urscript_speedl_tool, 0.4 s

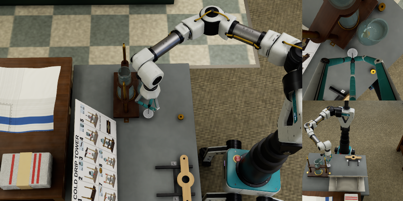R 35 1504 706, 0 100 1, 99 0 16, 9, tips 0 -10 198, 10 6 199, -9 5 199. Camera 1614, 3 90 44, 100 -3 0

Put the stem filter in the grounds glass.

speedl(in_tool([0.076, -0.029, -0.208, 0.00, 0.00, 0.00]), a=5)
rq_move(242)
set_thumb([0.000, 0.012, -0.007])
set_index([-0.015, -0.009, -0.008])
set_middle([0.016, -0.008, -0.008])
